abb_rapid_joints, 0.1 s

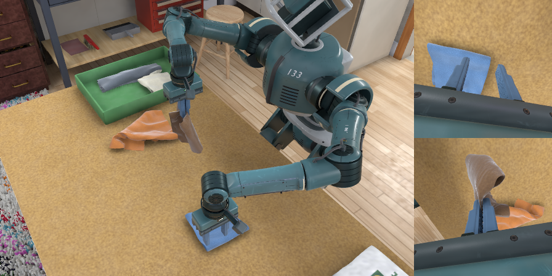R joints 110 22 -89 89 -71 99 -21, 448 -58 215, -2 0 -100, 100 1 -2, 3. L joints 106 42 -113 72 -74 84 117, 553 305 91, -3 0 -100, 100 0 -3, 46. Torso joints 279. Base. Camera 871 787 999, -37 -62 -69, -86 51 1
T_ROB_R: MoveAbsJ [109.9,22.0,-89.2,89.4,-70.6,98.9,-21.4], vmax, fine, tool0;
T_ROB_R: g_MoveTo 3.3;
T_ROB_L: MoveAbsJ [106.0,42.0,-112.8,72.2,-74.0,84.2,116.7], vmax, fine, tool0;
T_ROB_L: g_MoveTo 46.0;
Set_torso [278.8];
Set_base [0.0,0.0,0.0];

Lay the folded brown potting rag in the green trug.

T_ROB_R: MoveAbsJ [110.8,27.7,-88.3,94.3,-70.1,100.5,-22.3], vmax, fine, tool0;
T_ROB_R: g_MoveTo 2.4;
Set_base [0.0,0.1,0.0];
